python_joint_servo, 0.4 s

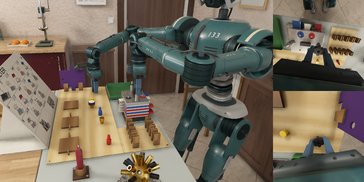R joints 81 57 -95 82 87 -77 -159, 508 -370 19, 1 0 -100, 7 -100 0, 33. L joints 89 9 -84 94 89 -96 -113, 407 -35 141, 0 0 -100, 30 95 0, 31. Torso joints 465. Base. Camera 785 733 522, -40 -82 -41, -90 43 2
right.servo_j([1.415, 0.993, -1.652, 1.425, 1.518, -1.341, -2.767])
right.gripper.move(0.033)
left.servo_j([1.547, 0.166, -1.467, 1.639, 1.558, -1.672, -1.974])
left.gripper.move(0.031)
torso.move(0.465)
base.move(0.000, 0.000, 0.000)

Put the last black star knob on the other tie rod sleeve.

right.servo_j([1.417, 0.994, -1.650, 1.426, 1.518, -1.345, -2.767])
right.gripper.move(0.000)
left.servo_j([1.554, 0.167, -1.474, 1.635, 1.566, -1.659, -2.711])
left.gripper.move(0.000)
torso.move(0.463)
